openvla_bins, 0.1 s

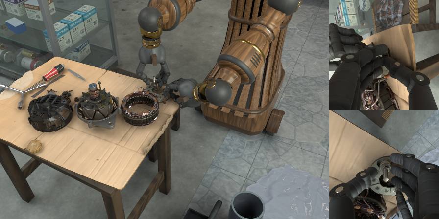R -40 -106 1148, 2 74 68, 98 -15 13, 22, tips 0 -21 145, 23 19 146, 0 19 147, -23 19 147. L 29 -55 1115, -54 -2 84, 36 90 26, 0, tips 0 7 144, 23 -4 146, 0 -7 147, -23 -8 148. Camera 1242, -2 -73 -68

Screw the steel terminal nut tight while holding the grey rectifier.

128 128 128 128 127 127 45 128 128 128 128 128 128 128 128 128 128 128 128 128 128 128 128 128 128 0 128 128 128 128 128 128 128 128 128 128 128 128
